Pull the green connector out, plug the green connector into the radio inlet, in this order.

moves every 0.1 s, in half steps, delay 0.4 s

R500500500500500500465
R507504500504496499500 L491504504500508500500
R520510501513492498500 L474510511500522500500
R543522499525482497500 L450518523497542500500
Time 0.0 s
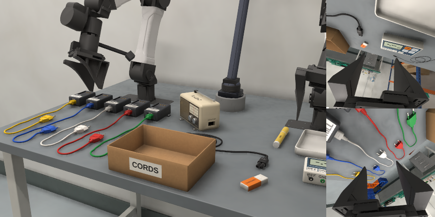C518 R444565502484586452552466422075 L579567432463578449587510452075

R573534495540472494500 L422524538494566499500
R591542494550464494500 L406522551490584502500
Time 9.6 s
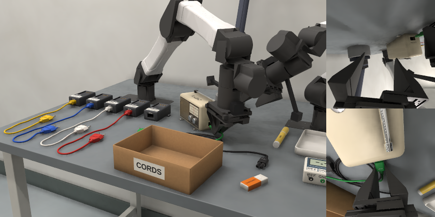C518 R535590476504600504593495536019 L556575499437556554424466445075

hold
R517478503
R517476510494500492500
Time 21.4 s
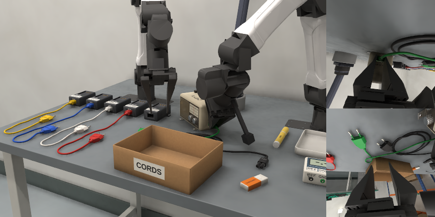C518 R494573472507585448600495505040 L527588486470566569407495464019

L517504496497502495500
L524514476491502491500
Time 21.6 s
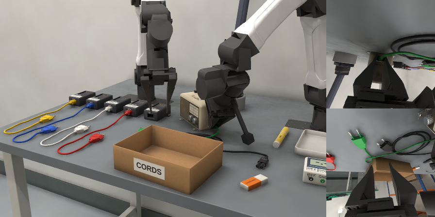C518 R494573472506585448600496505040 L526588485470567568407496464019

L523516469489502491500
L518514473
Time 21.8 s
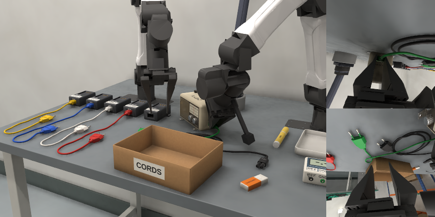C518 R494573472506585448600496505040 L527589484471567568407496464019

L509502496498502497500
L500490517504504502500
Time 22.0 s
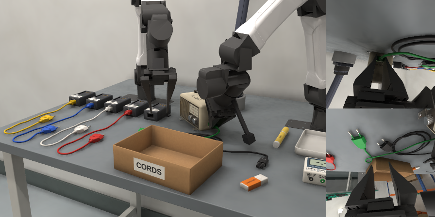C518 R494573472506585448600496505040 L529589485473568569406498466019

L498488521506504505500
L498488521
hold
hold
L500490517505502504517
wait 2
L500490514
L504486509504500502539
L509480506506494501500
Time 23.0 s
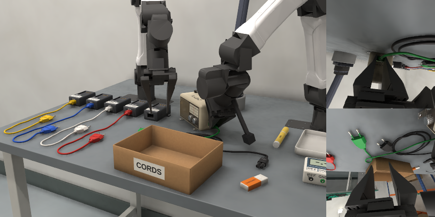C518 R494573472506585448600496505040 L529589485473567569406498466033

L518470495503486500500
L529458482500474500500
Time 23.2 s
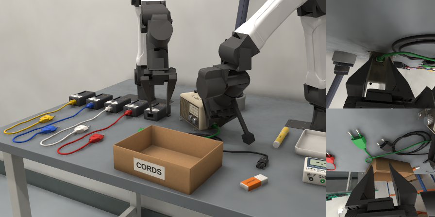C518 R494573472506585448600496505040 L529588486473567569406498466036

L538450474497464500500
L544448469497456500500
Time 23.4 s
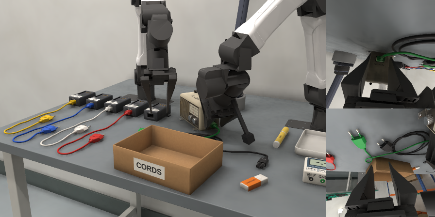C518 R494573472506585448600496505040 L529588486473567569406498466068

L549454473496450498500
L558464481497448495500
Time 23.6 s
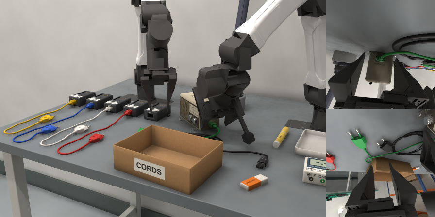C518 R494573472506585448600496505040 L530587485472567568407498464075

L560476487497448495500
L556486493498450494500
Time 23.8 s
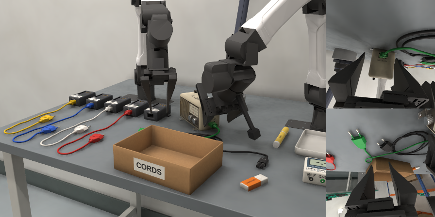C518 R494573472506585448600496505040 L532583483466567566410497457075

L546494492498456494500
L534498493498464494500
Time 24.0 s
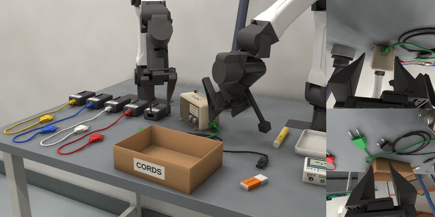C518 R494573472506585448600496505040 L536579482459567562415496448075

L522500489497472495500
hold
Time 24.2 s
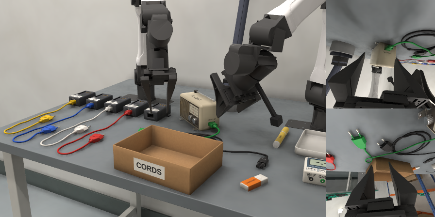C518 R494573472506585448600496505040 L541577482453568557421496439075

L506504488
hold
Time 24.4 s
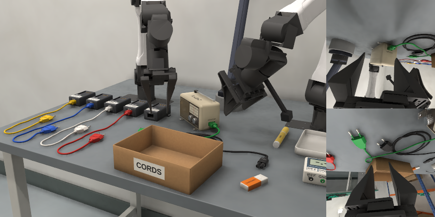C518 R494573472506585448600496505040 L544576483449568553426497432075

hold
L492498496499498506500
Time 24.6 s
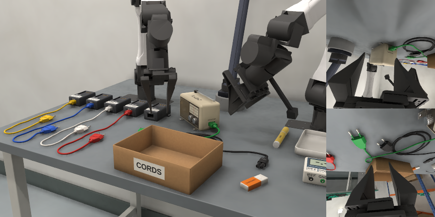C518 R494573472506585448600496505040 L546575483447568550430498429075

L482490503501506509500
L475494513506518508500
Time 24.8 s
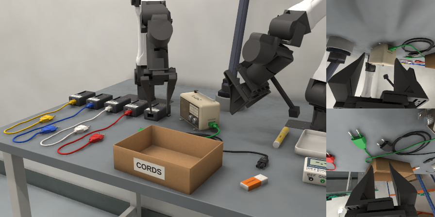C518 R494573472506585448600496505040 L546575483446569549431498427075

L469500519509530506500
L453508516508540504500
